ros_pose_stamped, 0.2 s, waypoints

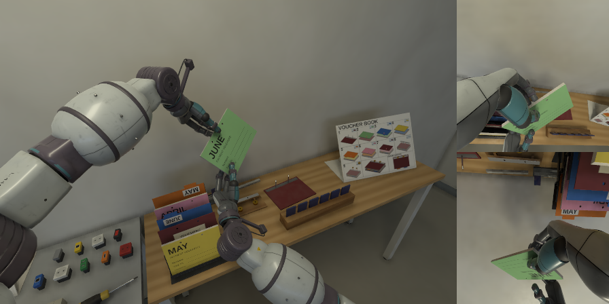R 743 -182 356, 55 -50 67, 83 21 -52, 3, tips 22 48 153, 35 70 155, 9 71 154. L 816 -169 482, -28 -64 -71, -87 -13 47, 21, tips 22 -38 152, 33 -81 154, 9 -79 153. Base. Camera 187 51 822, 77 -32 -55, -45 -89 -10
right_pose: {position: {x: 0.7435, y: -0.1821, z: 0.3562}, orientation: {x: -0.009, y: 0.407, z: -0.629, w: 0.662}}
right_gripper: {position: 0.0028}
right_thumb: {thumb_x: 0.0215, thumb_y: 0.0476, thumb_z: 0.1534}
right_index: {index_x: 0.0346, index_y: 0.0702, index_z: 0.1549}
right_middle: {middle_x: 0.0091, middle_y: 0.0713, middle_z: 0.1539}
left_pose: {position: {x: 0.8161, y: -0.1693, z: 0.4825}, orientation: {x: 0.748, y: -0.545, z: 0.080, w: 0.370}}
left_gripper: {position: 0.0208}
left_thumb: {thumb_x: 0.0222, thumb_y: -0.0385, thumb_z: 0.1522}
left_index: {index_x: 0.0332, index_y: -0.0808, index_z: 0.1540}
left_middle: {middle_x: 0.0093, middle_y: -0.0785, middle_z: 0.1534}
base: {forward: 0.0000, left: 0.0000, turn_left: 0.000}

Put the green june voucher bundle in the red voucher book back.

right_pose: {position: {x: 0.7400, y: -0.1885, z: 0.3502}, orientation: {x: -0.011, y: 0.407, z: -0.633, w: 0.658}}
right_gripper: {position: 0.0000}
right_thumb: {thumb_x: 0.0255, thumb_y: 0.0793, thumb_z: 0.1396}
right_index: {index_x: 0.0309, index_y: 0.0541, index_z: 0.1483}
right_middle: {middle_x: 0.0079, middle_y: 0.0585, middle_z: 0.1473}
left_pose: {position: {x: 0.8204, y: -0.1565, z: 0.4944}, orientation: {x: 0.749, y: -0.546, z: 0.081, w: 0.366}}
left_gripper: {position: 0.0411}
left_thumb: {thumb_x: 0.0212, thumb_y: -0.0285, thumb_z: 0.1532}
left_index: {index_x: 0.0331, index_y: -0.0908, index_z: 0.1549}
left_middle: {middle_x: 0.0094, middle_y: -0.0912, middle_z: 0.1535}
base: {forward: 0.0000, left: -0.0002, turn_left: 0.000}
